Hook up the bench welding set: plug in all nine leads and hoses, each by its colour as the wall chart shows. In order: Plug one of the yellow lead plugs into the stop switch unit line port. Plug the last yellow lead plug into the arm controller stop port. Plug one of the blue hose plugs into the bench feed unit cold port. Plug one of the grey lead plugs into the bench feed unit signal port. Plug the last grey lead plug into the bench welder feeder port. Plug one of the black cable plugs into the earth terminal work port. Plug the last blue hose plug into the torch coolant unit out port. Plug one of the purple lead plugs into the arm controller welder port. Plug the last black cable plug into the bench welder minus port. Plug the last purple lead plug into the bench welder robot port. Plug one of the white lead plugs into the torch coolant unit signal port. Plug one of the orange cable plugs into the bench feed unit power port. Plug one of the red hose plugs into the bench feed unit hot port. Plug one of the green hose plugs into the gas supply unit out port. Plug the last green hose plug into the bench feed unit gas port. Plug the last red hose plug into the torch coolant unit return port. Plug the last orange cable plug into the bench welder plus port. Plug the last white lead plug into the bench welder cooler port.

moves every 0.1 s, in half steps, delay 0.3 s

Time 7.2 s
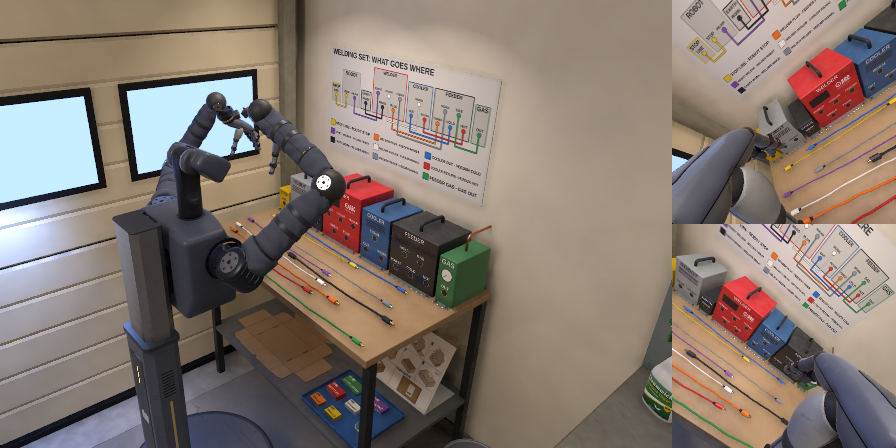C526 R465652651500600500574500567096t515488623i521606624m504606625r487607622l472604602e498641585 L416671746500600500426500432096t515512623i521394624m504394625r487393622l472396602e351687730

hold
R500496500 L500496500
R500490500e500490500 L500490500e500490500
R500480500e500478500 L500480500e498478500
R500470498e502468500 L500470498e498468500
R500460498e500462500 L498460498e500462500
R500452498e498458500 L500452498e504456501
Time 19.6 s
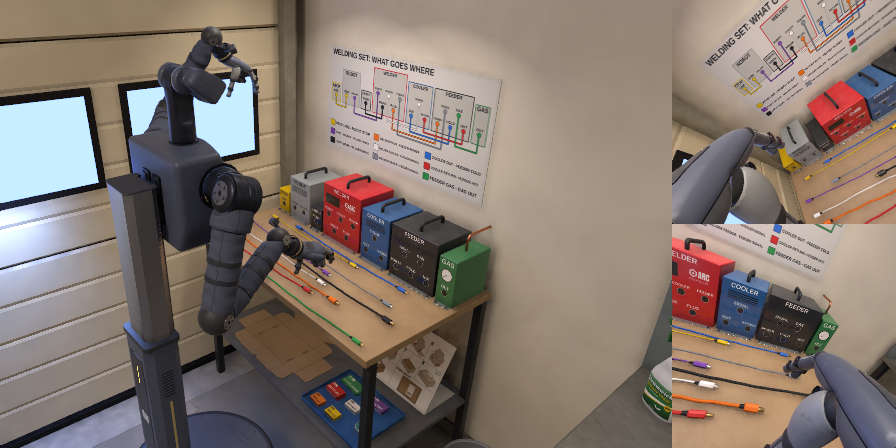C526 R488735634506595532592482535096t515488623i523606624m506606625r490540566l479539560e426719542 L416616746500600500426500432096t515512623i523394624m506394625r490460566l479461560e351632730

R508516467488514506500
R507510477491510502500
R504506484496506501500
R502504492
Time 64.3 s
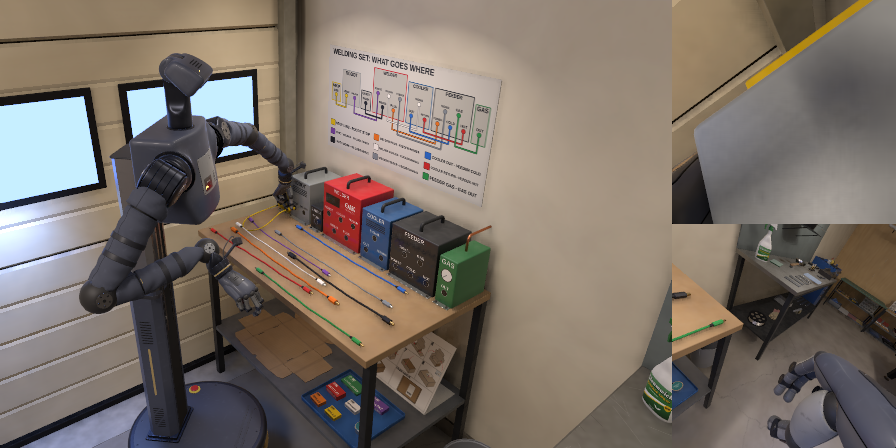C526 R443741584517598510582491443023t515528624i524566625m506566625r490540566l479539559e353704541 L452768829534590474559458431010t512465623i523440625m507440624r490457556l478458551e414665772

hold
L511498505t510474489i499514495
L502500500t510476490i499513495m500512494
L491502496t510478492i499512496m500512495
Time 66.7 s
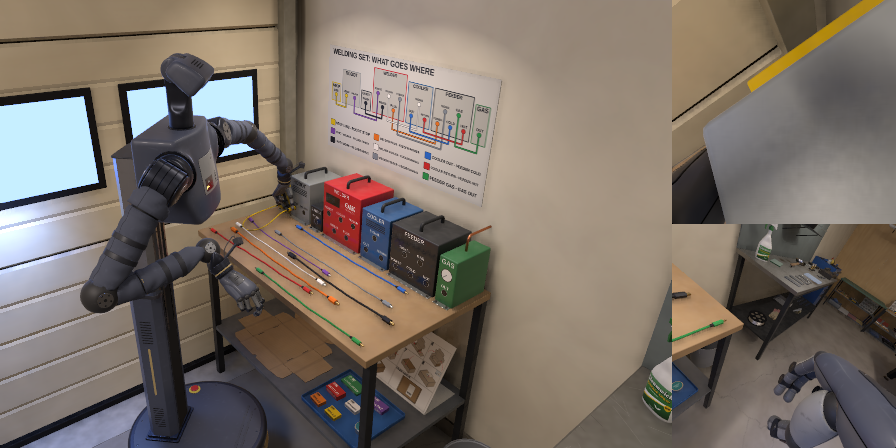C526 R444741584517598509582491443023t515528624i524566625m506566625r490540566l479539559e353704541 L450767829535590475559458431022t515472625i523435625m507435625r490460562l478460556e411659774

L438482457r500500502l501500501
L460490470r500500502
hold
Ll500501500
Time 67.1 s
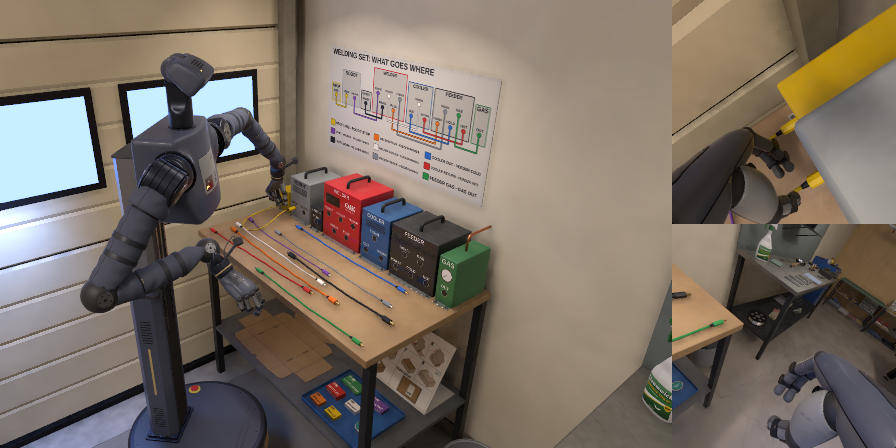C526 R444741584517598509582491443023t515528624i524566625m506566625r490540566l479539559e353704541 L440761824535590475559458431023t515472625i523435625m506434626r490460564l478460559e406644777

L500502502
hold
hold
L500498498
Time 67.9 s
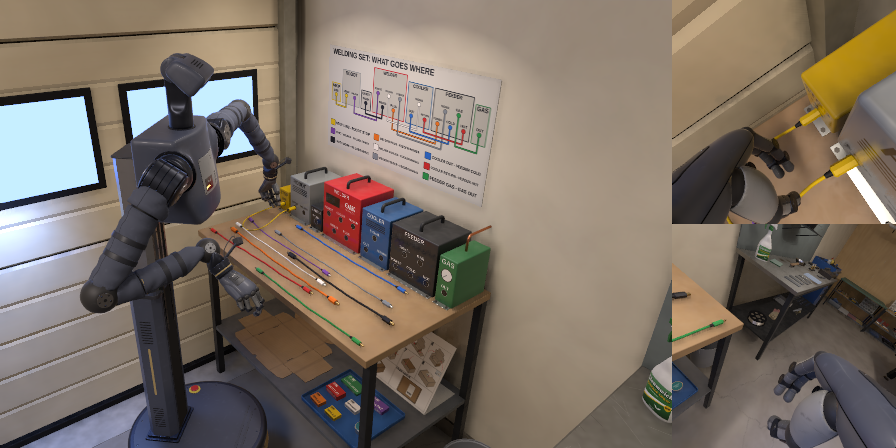C526 R444741584517598509582491443023t515528624i524566625m506566625r490540566l479539559e353704541 L436760821535590475559458431023t515472625i523435625m506434626r490460566l479461559e406642777

L516478403510536502500
L516478403510536502500
L513480407509536504500
L515480409510536502500
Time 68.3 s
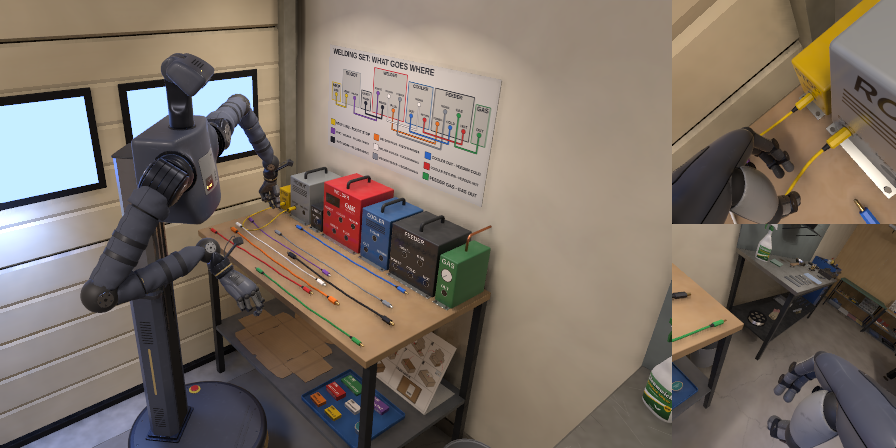C526 R444741584517598509582491443023t515528624i524566625m506566625r490540566l479539559e353704541 L438758808528592473546463420023t515472625i523435625m506434626r490460566l479461559e404633776

L515480409510536500500
L510484430508528500500
L504494466
L502500492
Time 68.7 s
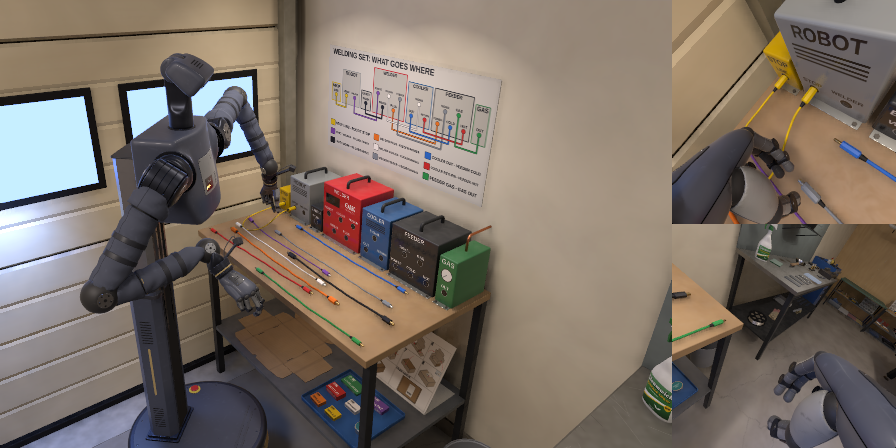C526 R444741584517598509582491443023t515528624i524566625m506566625r490540566l479539559e353704541 L440753787519595474523470407023t515472625i523435625m506434626r490460566l479461559e402628776

hold
hold
hold
L498500500 B500500499
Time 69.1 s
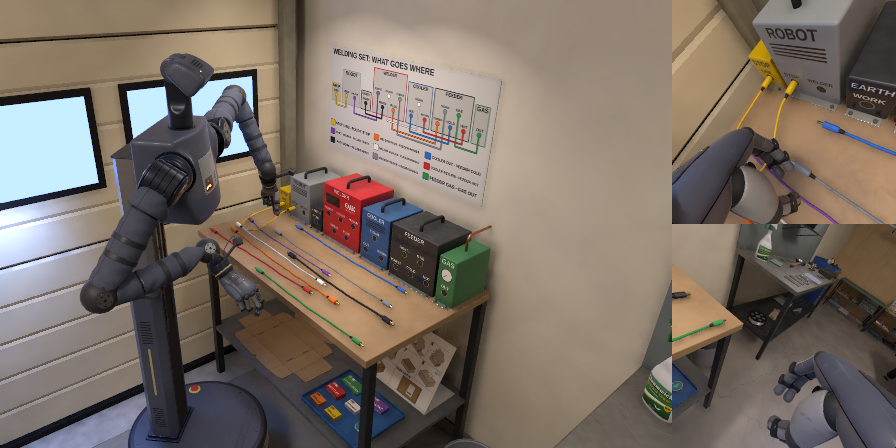C526 R444741584517598509582491443023t515528624i524566625m506566625r490540566l479539559e353704541 L441752780517596475515473405023t515472625i523435625m506434626r490460566l479461559e402628776

B500500494
B500500484
B500500472
L502498498 B500500462
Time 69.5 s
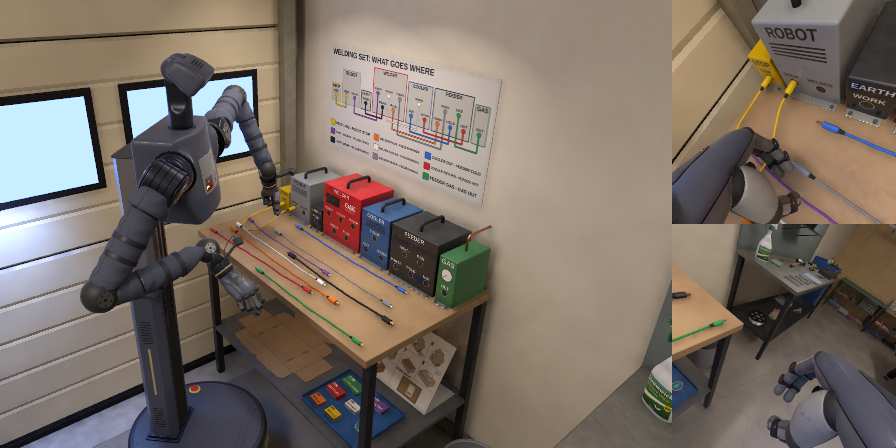C526 R444741584517598509582491443023t515528624i524566625m506566625r490540566l479539559e352704542 L441752780517595475515473405023t515472625i523435625m506434626r490460566l479461559e403628776

R500500498 B500500452
L502498498500502500500 B500500444
L500500498 B500500437
L500500498 B500500431
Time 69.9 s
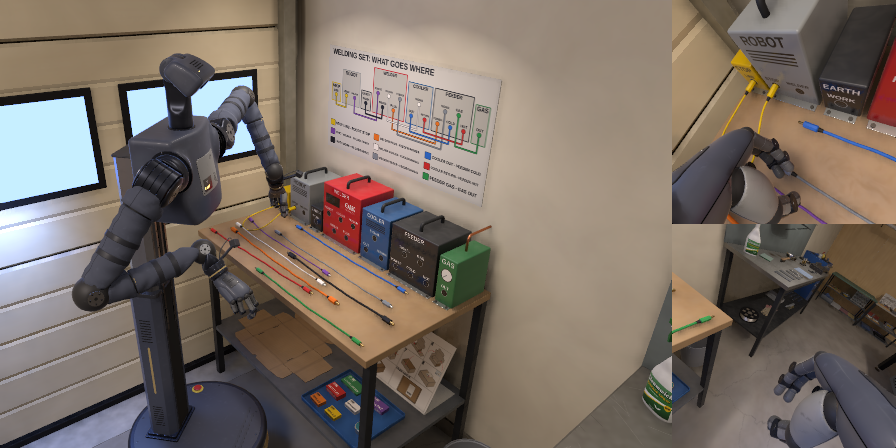C526 R438741578518598508576491436023t515528624i524566625m506566625r490540566l479539559e342704545 L454752773514595474506473404023t515472625i523435625m506434626r490460566l479461559e418628772

R498500500 B500500426
B500500423
B500500423
B500500423
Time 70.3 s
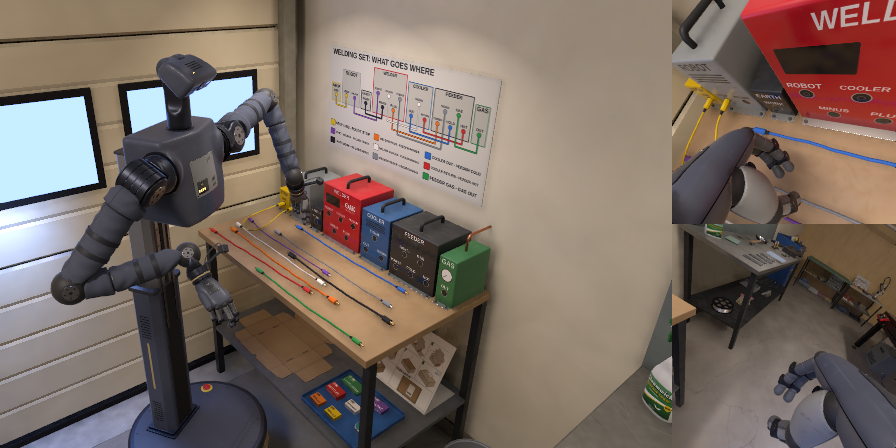C526 R424741567519598504562491422023t515528624i524566625m506566625r490540566l479539559e322703554 L480752755508595471486472405023t515472625i523435625m506434626r490460566l479461559e444628760

B500500425
B500500429
R500500500 B500500435
B500500441
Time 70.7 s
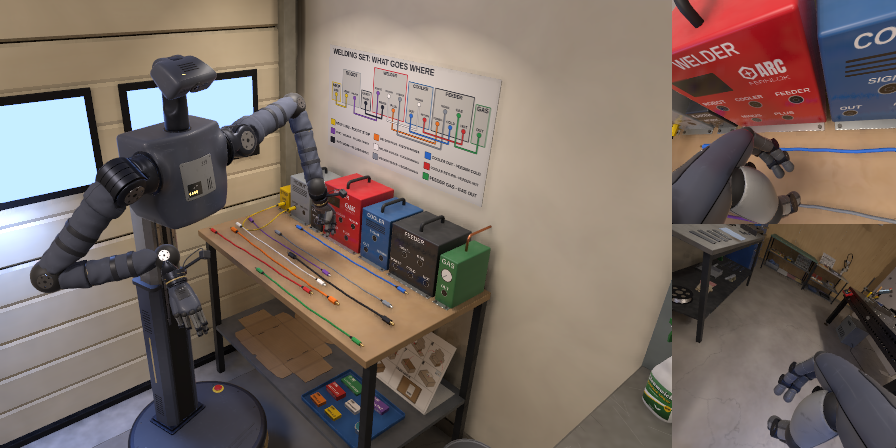C526 R406741557520598499542491409023t515528624i524566625m506566625r490540566l479539559e304703569 L504752727501595470464473411023t515472625i523435625m506434626r490460566l479461559e471628741

B500500449
L500500502 B500500459
B500500469
R502500500 B500500480
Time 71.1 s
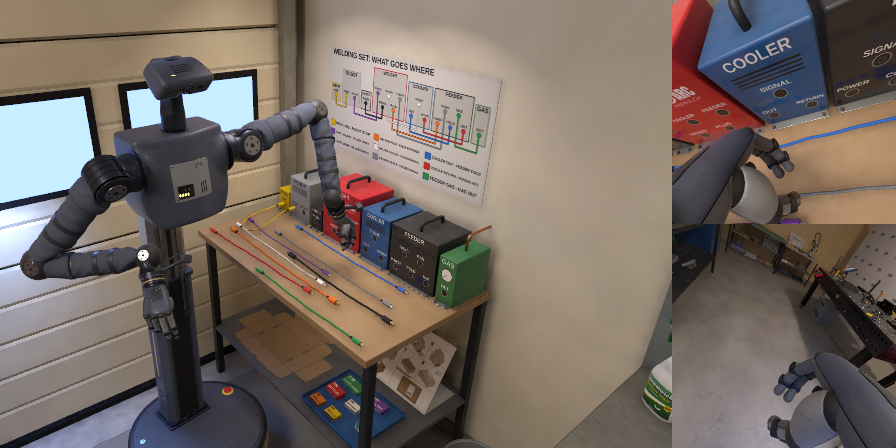C526 R391741553519598496525491404023t515528624i524566625m506566625r490540566l479539559e294703580 L517752703496595470449473419023t515472625i523435625m506434626r490460566l479461559e484628726

L500500502 B500500491
L499500504 B507500499
B522500501
B536500502
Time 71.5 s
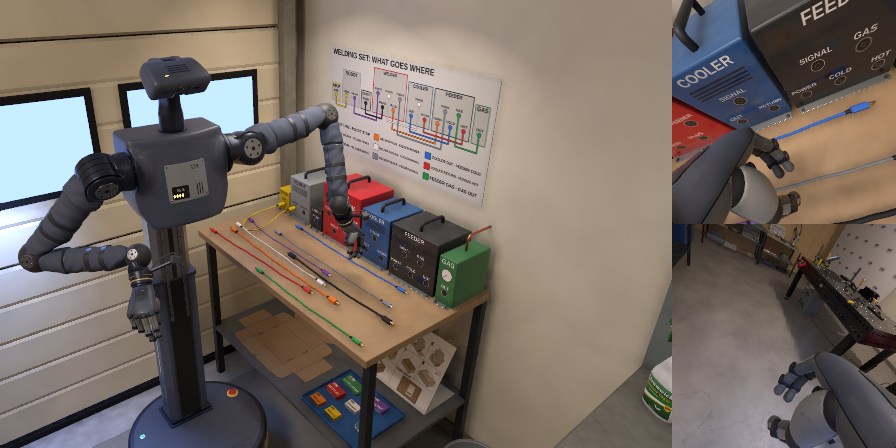C526 R382741552519598494515491402023t515528624i524566625m506566625r490540566l479539559e288704589 L523752688493595471441473424023t515472625i523435625m506434626r490460566l479461559e493628714

R509504490 B544500501
B543500501
B534500501
B518500501
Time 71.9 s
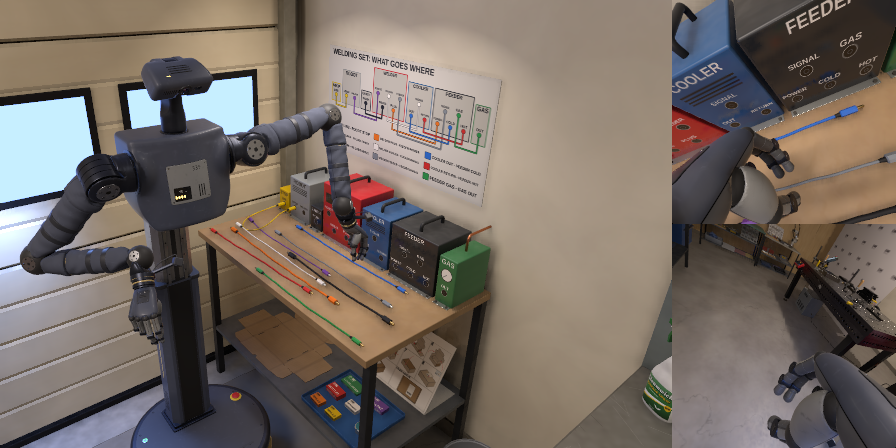C526 R388741544519598494515491402023t515528624i524566625m506566625r490540566l479539559e297704578 L529752681493595470441472424023t515472625i523435625m506434626r490460566l479461559e501628704

hold
hold
hold
hold
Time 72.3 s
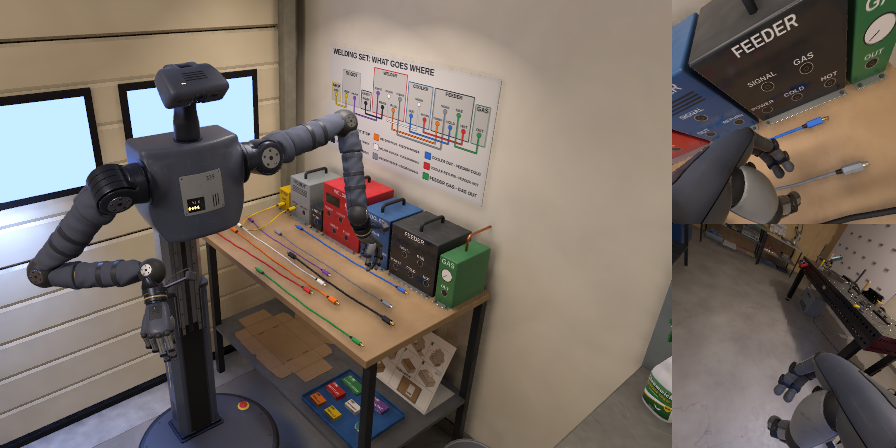C526 R398741533518598495515492402023t515528624i524566625m506566625r490540566l479539559e303704570 L538752670493596471441473424023t515472625i523435625m506434626r490460566l479461559e507628697

hold
hold
hold
hold
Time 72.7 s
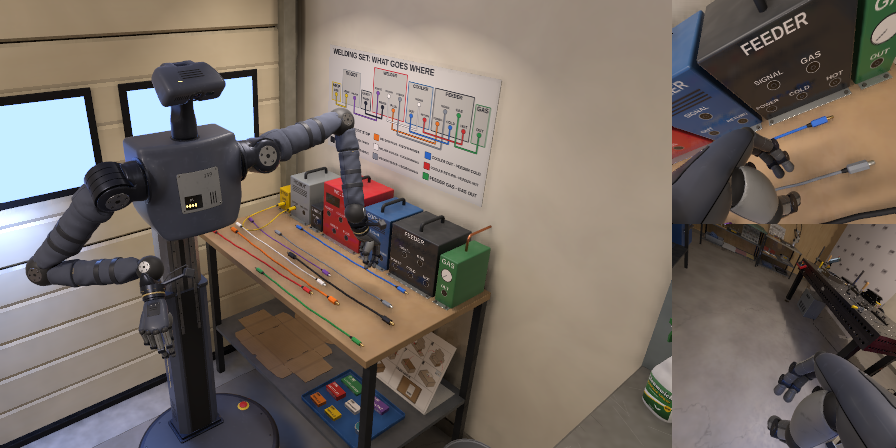C526 R396741535519598494515491402023t515528624i524566625m506566625r490540566l479539559e303704571 L536752672493595471441473424023t515472625i523435625m506434626r490460566l479461559e507628697

hold
L525512514506506491500
L553524529511514480500
L560530534512516476500
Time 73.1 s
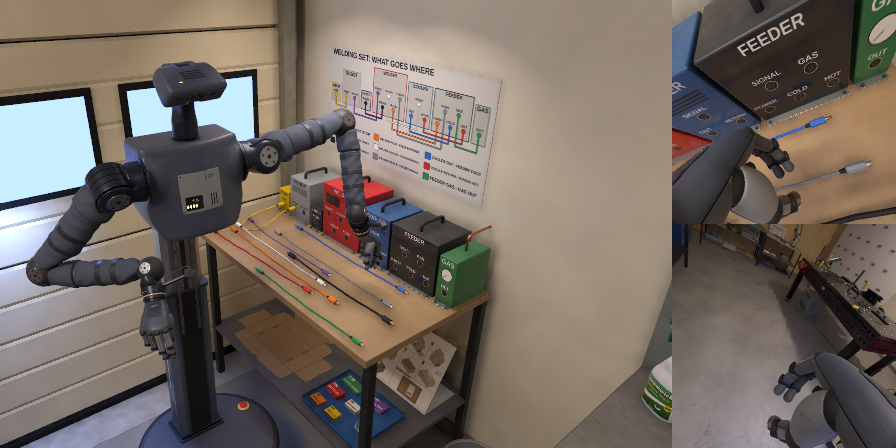C526 R397741535519598494515491402023t515528624i524566625m506566625r490540566l479539559e303704571 L537752672493595471441473424023t515472625i523435625m506434626r490460566l479461559e507628697

L557528538510516476500
L550524534509516478500
L541520528508512481500
L536516523506510485500
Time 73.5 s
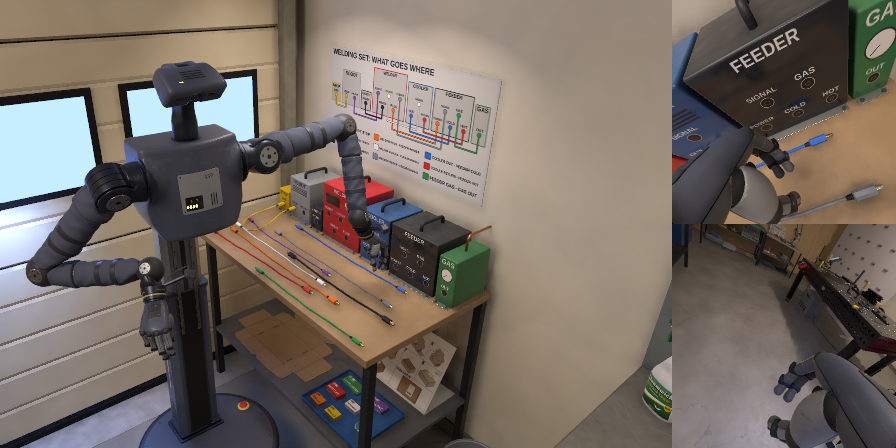C526 R397741534519598494515491402023t515528624i524566625m506566625r490540566l479539559e303704571 L547757678504597478431487429023t515472625i523435625m506434626r490460566l479461559e508635696

L522510513502506490500
hold
hold
hold
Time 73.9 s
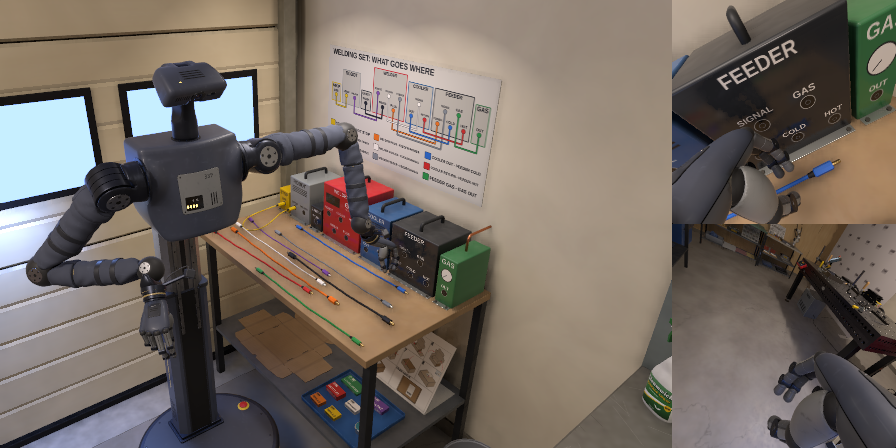C526 R397741534519598494515491402023t515528624i524566625m506566625r490540566l479539559e303704571 L557761684514597481424499436023t515472625i523435625m506434626r490460566l479461559e509641695

hold
L505502495
L533520481502500498500
L559540466505500497500
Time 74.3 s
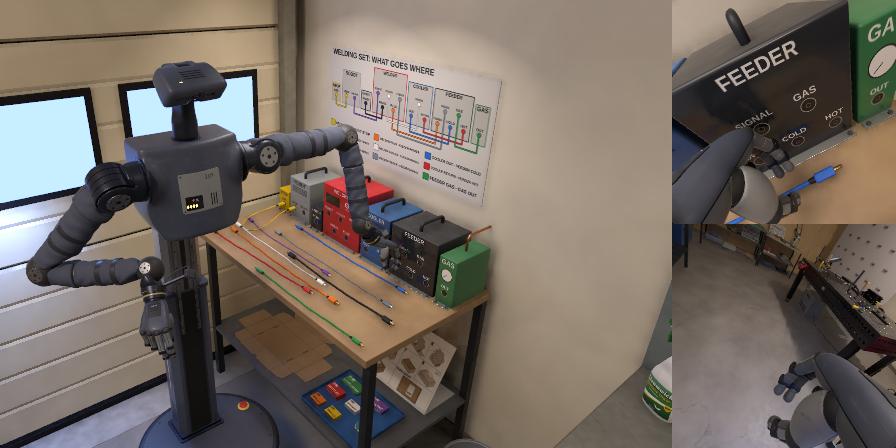C526 R397741534519598494515491402023t515528624i524566625m506566625r490540566l479539559e303704571 L557761684515597481424500436023t515472625i523435625m506434626r490460566l479461559e509641695

L549558472505500497500
L526566485504500499500
L507558495
L500540500
